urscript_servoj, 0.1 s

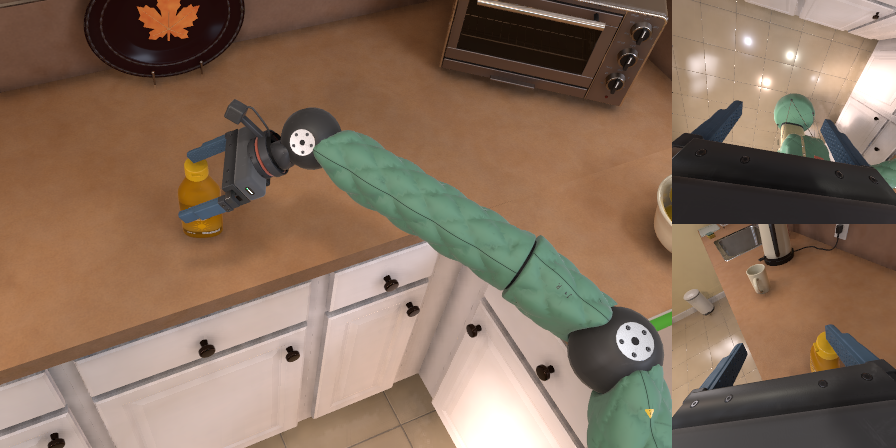R joints 106 26 -95 61 136 -50 138, 1055 -24 197, 34 78 -53, 92 -39 1, 110. L joints -18 135 52 103 138 -100 46, 582 273 373, 0 0 -100, 0 -100 0, 110. Torso joints 456. Camera 364 124 1014, 53 -31 -79, -42 -91 8
servoj([1.8565, 0.4517, -1.6555, 1.0693, 2.3798, -0.8750, 2.4077]) # right
rq_move(0) # right
servoj([-0.3083, 2.3546, 0.9144, 1.8061, 2.4108, -1.7503, 0.8045]) # left
rq_move(0) # left
set_torso([0.456])

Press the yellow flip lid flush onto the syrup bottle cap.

servoj([1.8947, 0.4568, -1.6418, 1.0757, 2.3723, -0.9100, 2.4503]) # right
servoj([-0.3056, 2.3534, 0.9150, 1.8083, 2.4114, -1.7507, 0.8060]) # left
